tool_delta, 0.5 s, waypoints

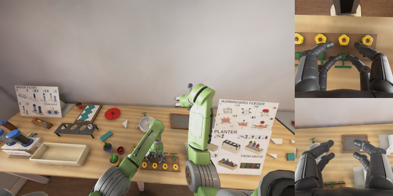R 230 436 464, 6 77 64, 100 -1 -9, 46, tips 18 -31 147, 18 30 147, -18 32 146, -18 -33 146. L 49 716 231, -1 94 -34, -100 0 6, 46, tips 18 31 147, 18 -31 147, -18 -13 147, -18 13 147. Base. Camera 769, 0 65 76, 100 0 0

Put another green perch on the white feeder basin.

R500500500500500500501t500500500i500500500m500500500r500500500 L493513431502500493499t500500500i500500500m500511496r500489496 B500500500
